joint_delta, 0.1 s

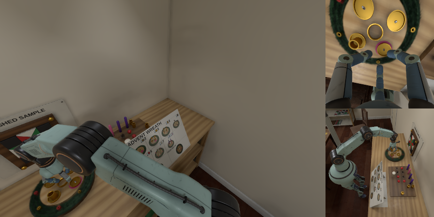R joints -26 56 60 -3 59 127, 592 292 128, 3 0 -100, -17 -99 -1, 41, tips 0 -28 146, 25 14 146, -24 14 146. Torso joints 315. Base. Camera 30 148 782, 56 -57 -60, -71 -70 0

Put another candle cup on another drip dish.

R552458570502470308499t500500500i500499500m500500500
